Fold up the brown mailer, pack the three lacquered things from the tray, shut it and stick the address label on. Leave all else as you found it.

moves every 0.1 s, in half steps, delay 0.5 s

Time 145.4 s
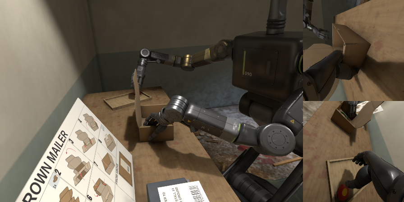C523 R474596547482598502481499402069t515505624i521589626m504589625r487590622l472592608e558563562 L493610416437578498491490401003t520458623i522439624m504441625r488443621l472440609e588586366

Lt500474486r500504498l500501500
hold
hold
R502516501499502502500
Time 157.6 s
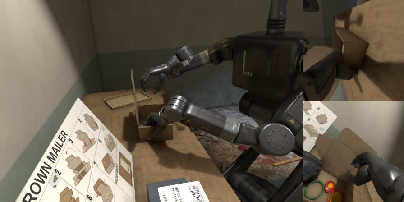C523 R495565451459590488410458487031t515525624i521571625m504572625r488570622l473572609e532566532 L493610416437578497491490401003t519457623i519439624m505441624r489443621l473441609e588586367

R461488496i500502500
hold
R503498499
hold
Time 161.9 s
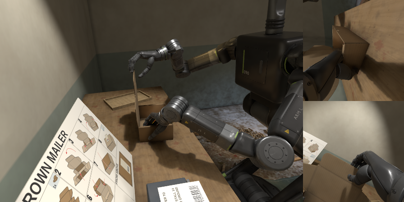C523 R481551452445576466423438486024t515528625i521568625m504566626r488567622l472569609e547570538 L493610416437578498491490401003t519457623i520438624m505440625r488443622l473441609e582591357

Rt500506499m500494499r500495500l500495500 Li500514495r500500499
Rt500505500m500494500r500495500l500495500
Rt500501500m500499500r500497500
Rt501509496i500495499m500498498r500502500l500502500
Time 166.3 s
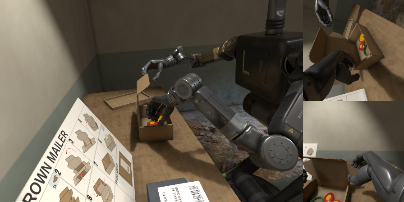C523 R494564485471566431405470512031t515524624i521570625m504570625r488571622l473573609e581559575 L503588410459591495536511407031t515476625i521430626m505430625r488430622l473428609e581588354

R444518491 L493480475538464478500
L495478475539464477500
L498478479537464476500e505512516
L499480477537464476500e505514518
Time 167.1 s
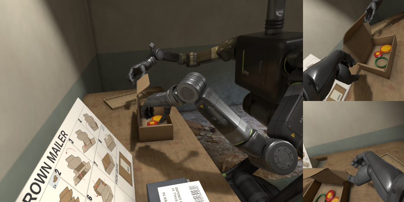C523 R477570492492562422401500510031t515524624i521570625m504570625r488571622l473573609e570561568 L501580403484594530580530448031t515476625i521430626m505430625r488430622l473428609e584592357

R503496499 L496482478536464478500
L495482477537464476500
L486482479539464477500
L470482482536466480500
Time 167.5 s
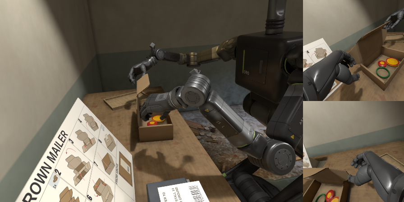C523 R477570493492562422401500511031t515524624i521570625m504570625r488571622l473573609e570561568 L501576399488586550594526478031t515476625i521430626m505430625r488430622l473428609e585595360

L438488491524476484500
L415492503511488493500e454460500
L437496506503496497500e469466490
L477498499e490486491
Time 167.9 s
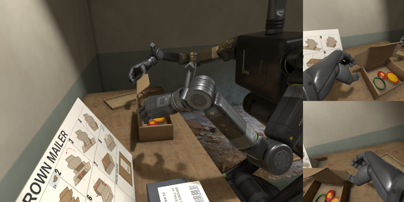C523 R477570493492562422401500511031t515524624i521570625m504570625r488571622l473573609e570561568 L498571395485569571599509513031t515476625i521430626m505430625r488430622l473428609e585597364

hold
L505498497499500502500
hold
hold
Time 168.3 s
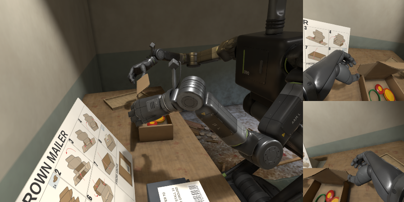C523 R477570493492562422401500511031t515524624i521570625m504570625r488571622l473573609e570561568 L485570395481562576597500524031t515476625i521430626m505430625r488430622l473428609e578591365

hold
R502498501
hold
hold
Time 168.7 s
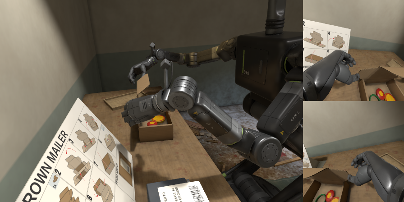C523 R477570493492562422401500511031t515524624i521570625m504570625r488571622l473573609e570561568 L484570395481562576597500524031t515476625i521430626m505430625r488430622l473428609e578591365

hold
R507504479500498500500t500502500i500498500m500497500r500497500l500497500 L502504520t500496500i500504500m499502501r500503500l500503500
R511512459t500504500i500496500m500495500r500495500l500495500 L504512539502498501500t500494500i500506500m499504501r500505500l500505500
R512516447498498499500t500504500i500496500m500495500r500495500l500495500 L507518550t500494500i500506500m500505500r500505500l500505500e510516514
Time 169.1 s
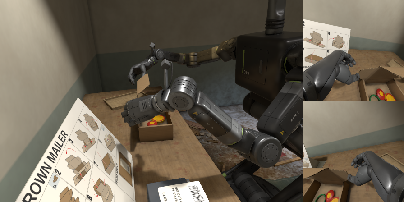C523 R477570493492562422401500510031t515524624i521570625m504570625r488571622l473573609e570561568 L484570395481562576597500524031t515476625i521430626m505430625r488430622l473428609e578591365

R511514451t500504500i500496500m500496500r500496500l500496500 L508516547t500497499i500502499m500502499r500504500l500504500e511510499
R510508468t500501500i499500500m500499500 L506508529t500493498i500504499m500503499e506504494
Rt501506498i500497499m500498499 Lt500498500i500502500m500501500
Rt501500500i499500500m500499500r500499500 Lt500494499i500504500m500502500
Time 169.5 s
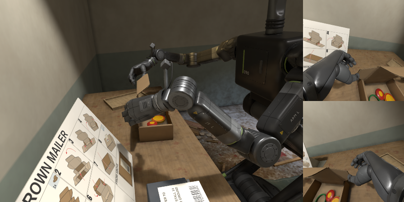C523 R478571489492562422400500510027t515526624i521568625m504567625r488568622l473570609e570563567 L484571399481562576597500525025t515473625i521433626m504432626r488433622l473430609e578592367

Rt500504500i500498500m500498500r500495500l500495500 Lt501493498i500504499m500502499r500505500l500505500
Rt499498501i500500501r500498500l500498500 Lt501488496i500507498m500504499r500506500l500507500
Rt499503500i500496500m500495500r500495500l500495500 Lt501490497i500506498m500504499r500506500
Rt500503500i500496500r500495500l500496500 Lr500502499
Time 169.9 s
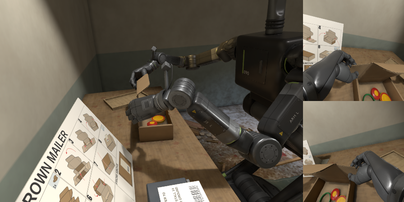C523 R479574483493561421400500509020t515530624i521564625m504564625r488564622l473566609e568565565 L485574406480561576597500525015t515467624i521438625m504436625r488436622l473434609e580594366

Rt500504500i500495500m500495500r500495500l500496500 Lt500497499r500503499
Rt500503500i500495500m500495500r500500499l500495500 Li499503499m500501500l500501500
Rt500503500i500495500m500495500r500502500 Lt500496499i499504499m500502500r500502499l500502500
Rt500503500i500495500m500495500r500502500l500495500
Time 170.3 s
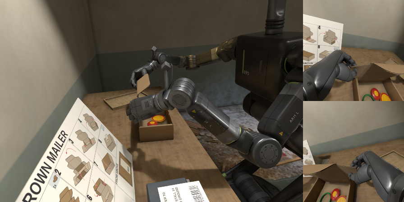C523 R479574483493561421400500509014t515532624i521562625m504560625r487560622l473562609e568565565 L485573406480561576597500525001t516458621i521444624m504440624r488441622l473441609e579594366

Rt500504500i500495500m500501500l500496500 Lt501494498
Rt500502501i500495500 Lt501493498i500504499m500502500
Rt500504499i500498499m500497499r500499500l500496500 Li500505499r501500500l500501500
Rt501510496i500495497m500494498 Lt500493497m500503499
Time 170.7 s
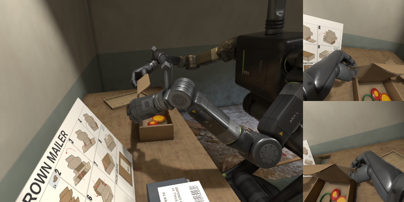C523 R479574483493561421400500509005t515536624i521556625m504555626r487558621l473557609e568565565 L485573406480561576597500525001t516458622i520444624m504441624r487442621l473442609e579594366

R503498497t502514494i499493496m500494498r500498499 L504500499500498500500t500492497i500506498m500504499l500502500
R516500497500512500500r500498499 L518500503500484500500
R531500495500528500500t502515495i499492497m500494498l500499500 L534502506500470500500i500506498
R540500494500534500500i500491497m501493498 L541502511502462501500r499500500e536530505
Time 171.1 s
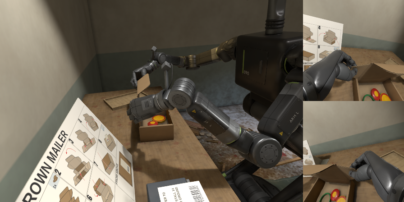C523 R479573483493561421400500509000t515538625i521552626m504554626r487558622l473551609e568565565 L485573406480561576597500525000t516458622i521444624m504441625r488442621l473443609e579594366

R539502489500536500500t502514495 L539502516502460501500t501491497e532524506
R534502485500536500500 L533502521502460501500m501504498r500501500e521520513
R531502480500536500500 L530504526502460501500e511514512
R531502476498534499500 L527504534502462501500e500504506
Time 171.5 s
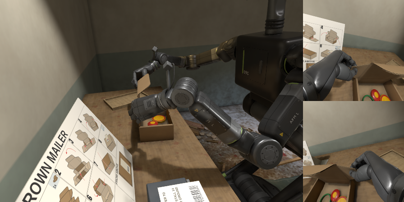C523 R482574483486561422402500518000t515539624i520552625m504554626r487557621l473550609e570565566 L488574406472561574594500535000t516458622i521445624m504442625r488442621l473445609e582597368

R530502472498534499500 L524504537501462498500e490494505
R527502469500536500500 L520504538501462498500i499509497r500501500e479486508
R523502467500536500500 L515504538500462500500e471482514
R519502466500534500500 L510504549502464501500e461480530
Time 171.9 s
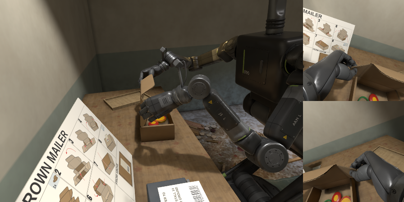C523 R488574482466561429409500542000t515540624i521552626m505554627r487557621l473549609e572569565 L494574409452561563580501560000t516457622i521444625m504442625r488441621l473445609e588601369

R516504463500534500500 L506506554502468501500e457480543
R513504452500532500500 L502504540500480500500i500509497m499500500r500501500e471486533
R514506443498528499500 L502506520t498490496m499500500
R521512454498514499500 L512514510502504501500
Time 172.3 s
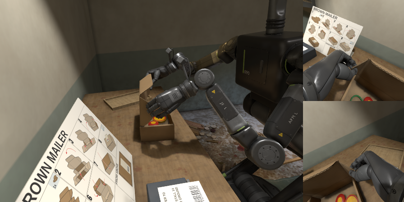C523 R492574478449561439423500564000t516539624i521553626m505552626r487556621l473549609e566578556 L497574415436561548560501580000t517457622i521443625m504444624r488443621l473445609e584599370

R528522471497500501500t497514495m500495497 L523524507504508501500
R531530487497492503500 L529530509503510503500
R530534491497490503500e530512526 L529532509503510503500t496491496m501501500r500501500
R528538492497490501500 L527536508503510503500
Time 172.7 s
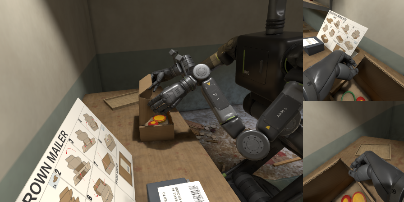C523 R494574472435560453441500581001t518538624i521556627m505552626r487556621l473549609e558585539 L498574421428560536546501589001t519459623i521440626m504445624r488443621l473445609e578596376

R523540493496490501500 L523538507503508503500
R523542495496490501500 L520540504503508503500e548526486
R518544497497490501500 L516540501505510504500e547524483
R515544500497490501500 L516540497505510504500e546518475
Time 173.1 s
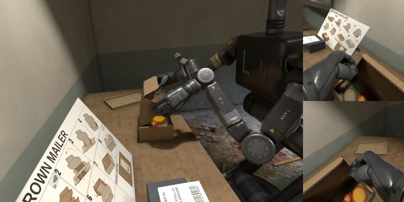C523 R501579470432556453442499582002t517538624i522557627m504553626r487556621l473549609e562588539 L504579421427556539548501588004t517459623i522437627m504444624r488444621l473445609e585600373

R512542502496490501500 L514538496503508503500
R508528500 L507524498
Lt501489496i498515495r500501500
hold
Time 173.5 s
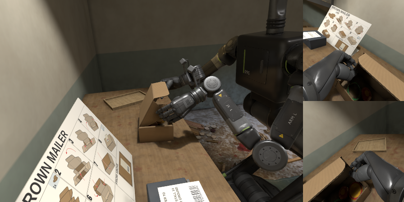C523 R505586471432552449439499580003t515537624i522557627m504554626r487556621l473549609e568590545 L508586420427553543551501586004t516460623i522437627m504444624r488444621l473445609e594605370

hold
R499504497501494496500t500509498i499493498m500497499 L499508504
R497502497t499500500i500500501m500500501 L499512504
R495500494501494496500t500499500i500501500m500501500r500501500l500501500
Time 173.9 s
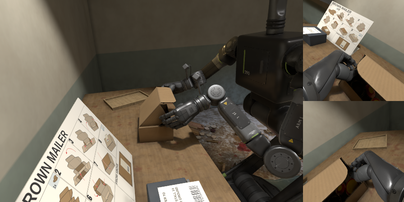C523 R506590472432550446438499578004t515536625i522557627m504553626r487556621l473549609e573591549 L510590419426551544552501585004t515460623i522439626m504444624r488445621l473445609e599607366

R495500494501494496500t500499499i500501499m500502499r500502500l500502500 L499510504
R494498494503494497500t500499499i500502499m500503499r500503500l500503500
R495496496503492497500t500502500i500499500m500499500r500499500l500499500 Lt502488496m500501500
R506492500504482495500t500497500i500504500m500505500r500505500l500505500
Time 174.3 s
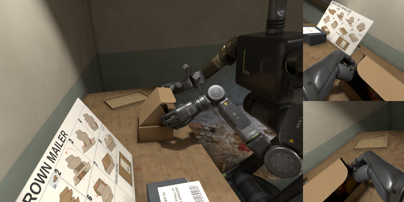C523 R506590472433551446437499577006t515535625i522558627m504554627r487556621l473549609e573591549 L510590419426551545552501585003t515460623i521440626m504444624r488445621l473445609e600607366

R518490503506472494500t500491500i499511499m500511500r500510501l500515500e509456551
R520488510509468492500t500487499i499516498m500514499r500510501l499519500e512440562
R514486517511466493500t500492500i499510497m500510500r500509500l500511500
R502484526511466493500t500498500i500501499r500504500l500508500
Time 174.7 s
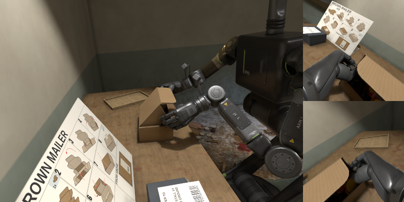C523 R506590471437553443433500574010t515533625i522561627m504555626r487558621l473551609e572590550 L510591419426551545552501585003t516460623i521440626m504444624r488446621l473445609e600607366

R494484532511466493500i500495500r500501500
R489482536511466493500
R490478532513468493500t500498500i500501501m500503500r500503500l500504500
R489466515518474489500t500492500i500508500m500509500r500509500l500509500
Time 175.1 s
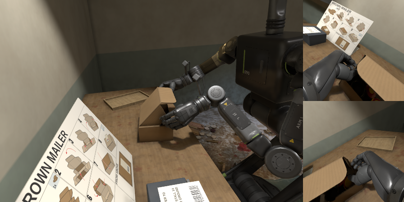C523 R510587473454560435418499557036t515522624i521575625m504569625r487570621l473568609e575579561 L510591419426551545553501585003t516460623i521440626m504444625r488446621l473445609e600607366

R487454496524478484500t500486500i500513500m500513500r500513500l500511500
R486448483527478481500t500483500i500516500m500516500r500515500l500513500
R488448479527478479500t500483500i500516500m500516500r500517500l500513498
R488450477529478480500
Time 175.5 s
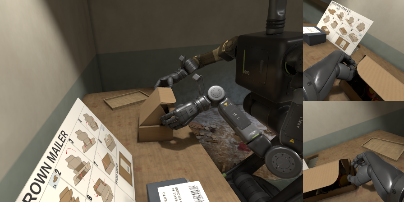C523 R509584480472568432407500537036t515522625i521572626m504572626r487572621l473574609e580562573 L510591420426551545553501585003t516460623i521440626m504444625r488446621l473445609e600607366

R489454476529478480500r500506500l500506498
R490460472529478480500
R490466465529480482500
R492478453529480482500
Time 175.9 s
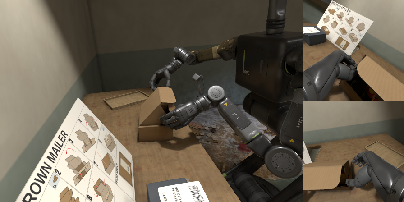C523 R507575478489580441403505525071t515504625i521590626m504590626r487590622l472590609e569558569 L510591420427551545553501585002t516460623i521440626m504444625r488446621l473445609e600607366

R490490445529480482500
R491500436529480482500
R492506432527480481500e443468409 Lt502488495r499498501
R495508429527480481500e450454411
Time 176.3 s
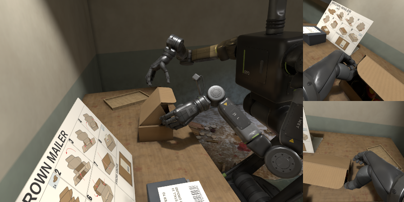C523 R506567472511592461402516511081t515498625i521595626m504595626r487596622l472596607e554554556 L510591420427551545553501585002t516460623i521440626m504444625r488446621l473445609e600607366

R495508429526480483500e459440416
R500512427524482484500e467444418
R506518428518486489500e476458423 Lt502491497i500510497
R508530448510492495500e486486450 L500508500499504496500t500497499i500503499r500499500
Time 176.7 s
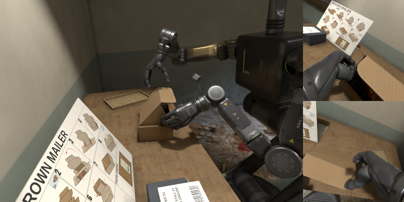C523 R505567460528594483404529501081t515498625i521595626m504595626r487596622l472596607e540549538 L510591420427551545553501585002t516460623i521441626m504444625r488447621l473445609e600607366

R506532473503498499500 L499506497499508496500t500501500i500499500m500499500l500499500
R504524495 L497504497499508497500t500501500m500498500r500498500l500498500
L497502497499508497500t500501500i500498500m500497500r500496501l500497500
L497500497499508497500t500502500i500498500m500497500r500495501l500497500
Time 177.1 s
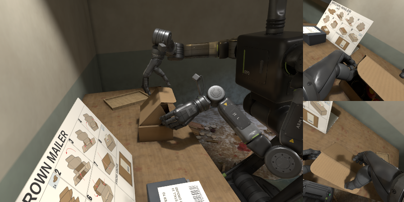C523 R505570448538592500408538496081t515498625i521595626m504595626r487596622l472596607e533538521 L509591419427551545553501585002t516460623i521441626m504444625r488447621l473445609e600607366

L498498493499510497500i500498500r499495502
L509492492497518497500t499509500i500493499m500493500r500490501l500492500
R504498499 L521488494494526494500t498514500i500492499m500490500r500487501l499487500
R504498499 L524486489492532491500t498513501i500494500m500492501r500490500e503466438
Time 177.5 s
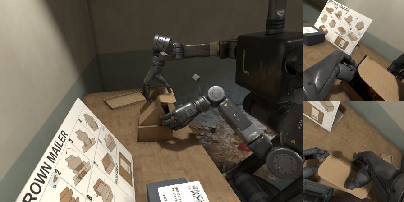C523 R506575445539592502408539495082t515498625i521595626m504595626r487596622l472596607e533539518 L509591419430552548556500583007t517462623i521439626m504442625r488448619l473443609e600606364

L518484483490534491500t499506501r499494500l500493500e501456431
Rm500500499 L508482475490534493500e500448427
L498480468490534493500t500499500m500499500r500499500l500499500
L495480463490534493500
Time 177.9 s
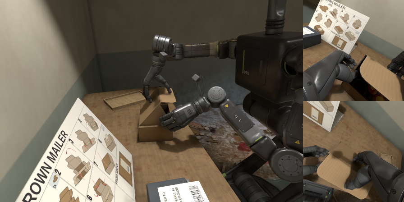C523 R506575445539592502408539495082t515498625i521595625m504595626r487596622l472596607e533539519 L511590418437556555566500575022t516471623i521432625m504435624r488435621l473434609e601604358

L486480464490532493500
L452484472489534494500
Rm500500501 L412486481487536496500
L389488486487536496500
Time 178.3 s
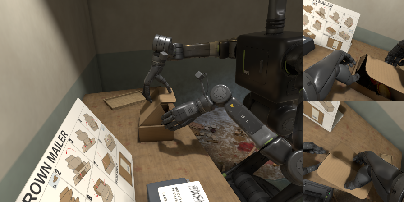C523 R506575444539592502408539495082t515498625i521595625m504595625r487596622l472596607e533539519 L513588414455563563582501557032t515477624i521430626m504431625r487430621l473428609e601594343

L388488490487534496500
L398492504487534496500
Rm500499500 L410498520486536498500
L426510542487538500500
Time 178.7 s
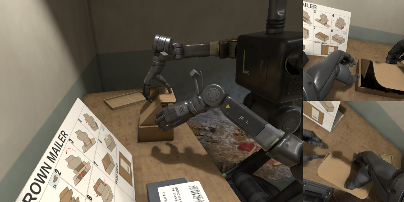C523 R506575444539592502408539496082t515498625i521595625m504596625r487596622l472596607e533539519 L501585407476571566594501533032t515477624i521430626m504430625r488430621l473428609e595582336

L440518559489538501500
L448524572489536501500
L453530575494534500500
L468546576503524499500
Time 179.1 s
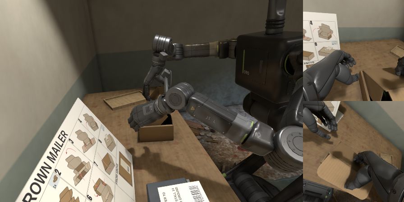C523 R506575444539592502408539495082t515498625i521595625m504596626r487596622l472596607e533539519 L481584408495577563600500508032t515477624i521430626m504430625r488430621l473428609e577572343

L481564574513514498500
L494576567520506498500
L498574560520502496500
L501546538513498498500
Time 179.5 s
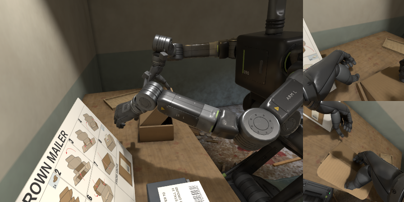C523 R506575444539592502408539495082t515498625i521595625m504595625r487596622l472596607e533539519 L471590421511580559598500483032t515477624i521430626m504430625r488430621l473428609e563567360

hold
Rm500499499
hold
hold
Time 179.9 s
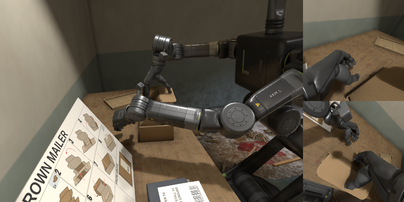C523 R506575445539592502408539495082t515498625i521595625m504595625r487596622l472596607e533539519 L469604435516572568598499478032t515477624i521430626m504430625r488430621l473428609e560572374

R506500502500502500500m500499500 L510498501500502500500
R510502501501504503500t500502500i500497500m500496501r500498500 L518498503
R512506502500504515500t500504500i500495500m500494501r500495500l500495502 L522498505500504500500
R513512500499502529500i500495500l500493503 L519496506
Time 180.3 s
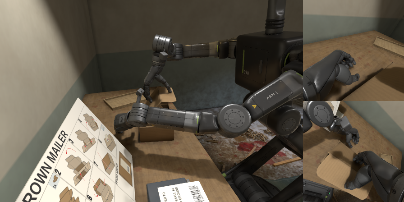C523 R506575445539592502408539495082t515498625i521595625m504595625r487596622l472596607e533539519 L469605436515571569598500479032t515477624i521430626m504430625r488430621l473428609e561573376

R513518500499500537500t501504500i500495500m500495500r500495500l500498501
R513520500500500540500t501500500i500499500m499500500r500494500l500496501 L506498502
R510520501499500542500t501506501i500498500m500499500
R509520499500500540500t500507501i500498500 L503498499
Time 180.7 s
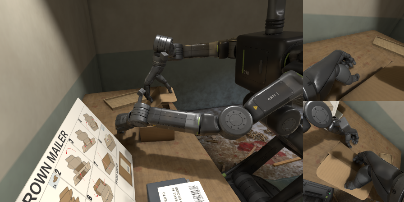C523 R507575445535594501406535497079t514499624i521593625m504593625r487593622l472595607e533539520 L471605436516571569597500478032t515477624i521430626m504430625r488430621l473428609e562575374

R506516500500500534500t500508500i500496500m500498500r500498500l500498500
R504514499499500529500m500498500
R504512501498500527500t501506500i500497500m500497500r500497500l500498500e502506507
R502514501500500527500t501506500i500496500m500496500r500496500l500496500
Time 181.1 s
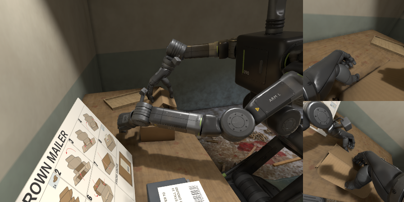C523 R508580445505600500400505497072t515502625i521589625m504590625r487586622l473588609e534542524 L473605437516571568597500477032t515477624i521430626m504430625r488430621l473428609e563576374

R502516501501500530500t501506500i500496500m500496500r500496500l500496500
R506522500501500532500t501506500i500496500m500496500r500496500l500496500
R510524501499500531500t500507500i500496500m500496500r500496500l500497500
R513526500500500527500i500496500r500496500l500497500
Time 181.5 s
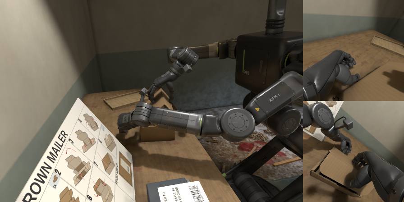C523 R508582445487599499401487497064t514507624i521585625m504587625r487584622l473586609e534544525 L473605437516571569597500477032t515477624i521430626m504430625r488430621l473428609e563576374

R517530499500500525500t500506500m500497500
R517530499499500523500 Lt501500500
R513522500500500515500t501507500i500495500m500497500l500497500e499514489
hold
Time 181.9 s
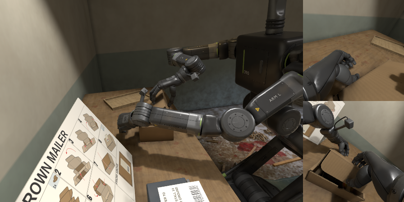C523 R508585445467594499406467497056t515511624i521581625m504582625r487579622l473581609e535547524 L473605437516571568597500477031t515476624i521430626m504430625r488430621l473428609e562576374

hold
hold
R506498500500500485500t501506500i500497500m500498500r500499500
R511496499501500469500t500502500i500499500m500499500
